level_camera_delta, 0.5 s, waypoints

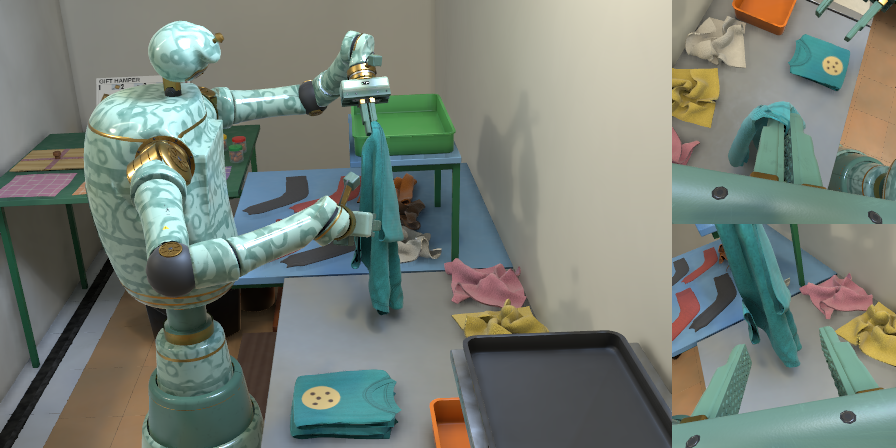R 20 659 1511, 33 41 85, 93 -1 -36, 60. L 55 530 1754, 11 76 -64, -99 0 -16, 3. Base. Camera 1027, -2 40 92, 100 5 0

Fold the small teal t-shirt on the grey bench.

R500500500 L500500500500500500503 B500500500
